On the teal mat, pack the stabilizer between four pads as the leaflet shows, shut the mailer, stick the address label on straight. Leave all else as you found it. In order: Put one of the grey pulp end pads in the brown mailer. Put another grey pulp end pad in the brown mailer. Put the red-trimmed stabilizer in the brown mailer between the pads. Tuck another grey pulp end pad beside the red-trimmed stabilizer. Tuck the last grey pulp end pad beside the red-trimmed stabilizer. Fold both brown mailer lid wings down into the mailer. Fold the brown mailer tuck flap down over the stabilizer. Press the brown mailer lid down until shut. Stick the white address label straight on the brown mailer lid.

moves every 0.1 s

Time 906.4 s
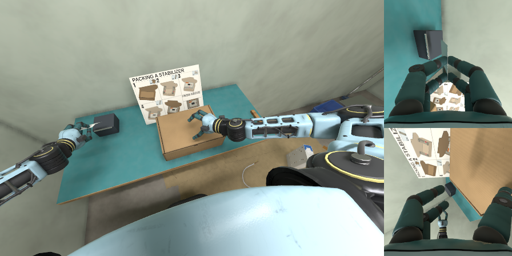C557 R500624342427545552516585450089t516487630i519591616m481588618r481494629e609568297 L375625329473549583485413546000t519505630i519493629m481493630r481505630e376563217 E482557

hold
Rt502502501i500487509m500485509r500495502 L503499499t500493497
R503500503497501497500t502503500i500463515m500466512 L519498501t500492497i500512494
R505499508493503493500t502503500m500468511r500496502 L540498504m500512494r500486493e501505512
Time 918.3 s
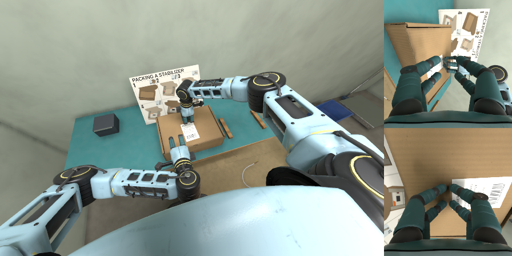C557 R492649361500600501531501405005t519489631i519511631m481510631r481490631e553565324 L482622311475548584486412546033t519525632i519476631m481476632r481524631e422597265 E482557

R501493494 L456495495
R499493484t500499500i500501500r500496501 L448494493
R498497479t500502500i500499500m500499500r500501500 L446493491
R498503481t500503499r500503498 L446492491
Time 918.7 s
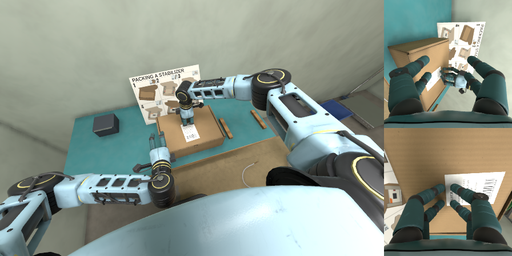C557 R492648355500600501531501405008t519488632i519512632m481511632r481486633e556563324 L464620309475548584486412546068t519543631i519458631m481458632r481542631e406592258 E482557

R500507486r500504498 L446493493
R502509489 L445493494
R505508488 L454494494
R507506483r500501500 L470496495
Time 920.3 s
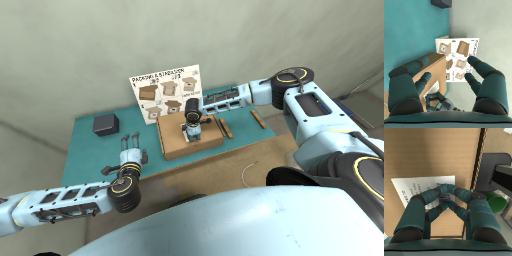C557 R501650334499600501531501405000t518494629i519505629m481506629r481494629e569561323 L444617306475548584486412546069t519543631i519458631m481457632r481542631e386580242 E482557

R506502515t500502500i500497499m500496499r500504499
R500502520t500500501i500499499m500498499r500502499
R496502523t500499501i500499500m500499500r500501500
R494502525t500498501i500499500m500499500r500499500
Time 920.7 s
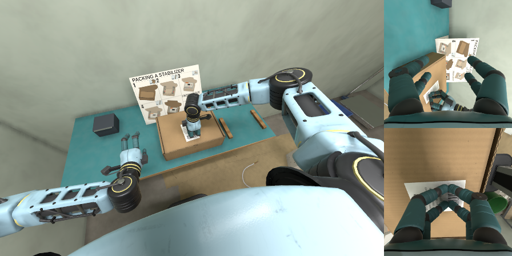C557 R500650341500600501531501405000t518494630i519507630m481507630r481494629e568562323 L444617306475548584486412546069t519543631i519458631m481457632r481542631e386580243 E482557

R493502525i500500501m500500501
R493503525t500497501r500499501
R493503525i500501500m500501500r500499501
R493504526e478503502
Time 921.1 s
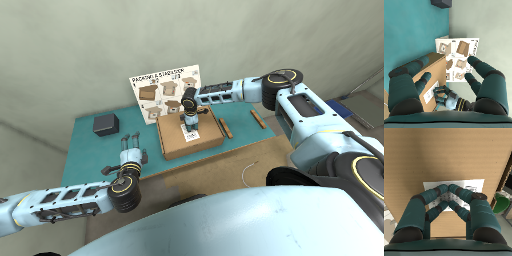C557 R497649350500600500531500405000t518493630i519508630m481508630r481493630e563563324 L444617306474547584486412546069t519543631i519458631m481457632r481542631e386580243 E482557

R494499523
R496491517r500498501
R498481510r500497501
R500472503t500498501i500502501m500501501r500497501
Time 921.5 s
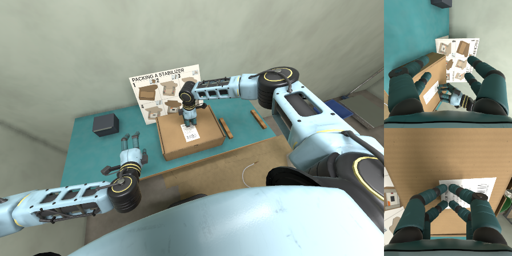C557 R495646354500600500531500405002t518491631i519509630m481509630r481492631e560561324 L444617306475548584486412546069t519543631i519458631m481457632r481542631e386580242 E482557

R502473500
hold
R501493500m500501500
hold
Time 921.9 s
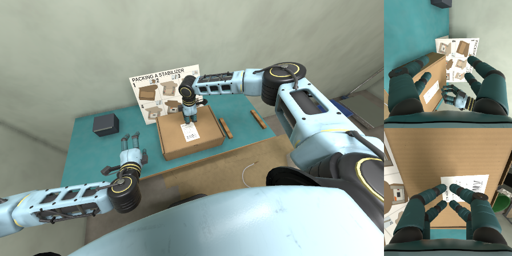C557 R495640355500600501531501405004t518490631i519510631m481510631r481490631e562558324 L444617306475548584486412546069t519543631i519458631m481457632r481542631e386580242 E482557

hold
hold
hold
hold
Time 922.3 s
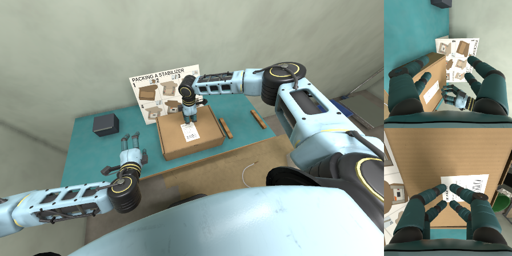C557 R495640355500600501531501405004t518490631i519510631m481510631r481490631e562558324 L444617306475548584486412546069t519543631i519458631m481457632r481542631e386580242 E482557

R504483499t500488500i500512500m500512500r500488500
R509467499t500476500i500524500m500523500r500476500
R524461497t500469500i500531500m500531500r500469500e524478498
R540466496e536479494
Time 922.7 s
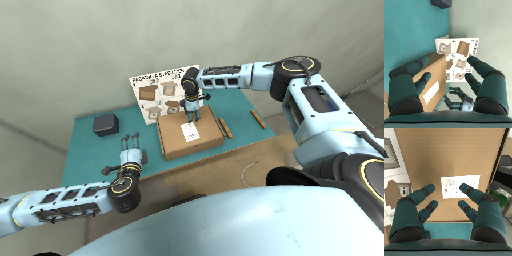C557 R500630354500600501531501405053t518464632i519533632m481533632r481467632e567555324 L444617306475548584486412546069t519543631i519458631m481457632r481542631e386580242 E482557

R553472495e546483489
R559476495e549487484 Le497499496
R561478495e549490480
R562479494e547490476
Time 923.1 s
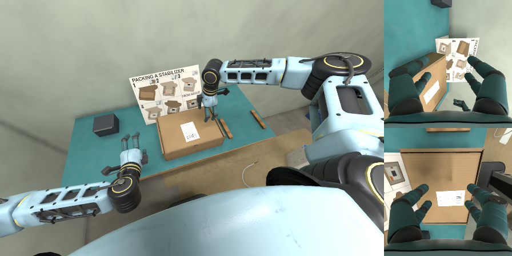C557 R519622353499600502531502405069t518457631i519543631m481543631r481458631e584549319 L444617306475548584486412546069t519543631i519458631m481457632r481542631e386580242 E482557

R562479494
R562480494
R562479494
R559481494
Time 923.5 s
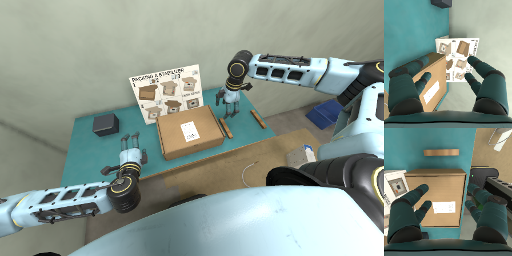C557 R540614351499600502531502405070t518457631i519543631m481543631r481458631e601547308 L444617306475548584486412546069t519543631i519458631m481457632r481542631e386580242 E482557

R542487496
R523494497
R508498499
hold
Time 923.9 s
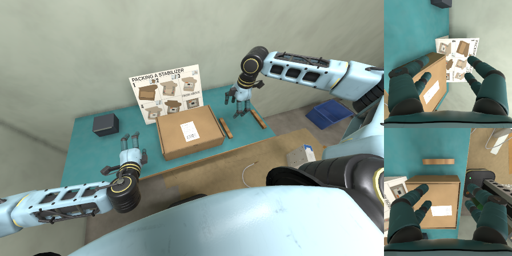C557 R548611351499600501531501405070t518457631i519543631m481543631r481458631e607547302 L443617306475548584486412546069t519543631i519458631m481457632r481542631e385580242 E482557

hold
hold
hold
hold
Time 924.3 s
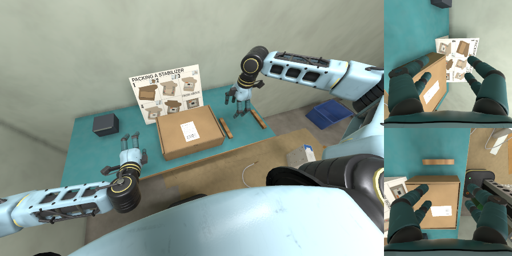C557 R548611351500600501531501405070t518457631i519543631m481543631r481458631e607547302 L444617306475548584486412546069t519543631i519458631m481457632r481542631e386580242 E482557

hold
hold
hold
hold
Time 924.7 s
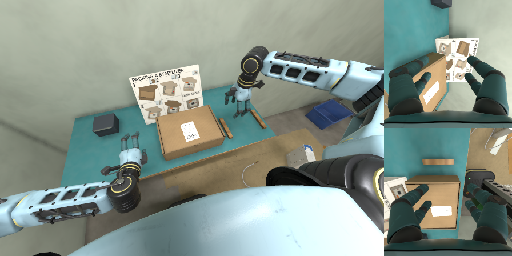C557 R548611351500600501531501405070t518457631i519543631m481543631r481458631e607547302 L444617306475548584486412546069t519543631i519458631m481457632r481542631e386580242 E482557

done
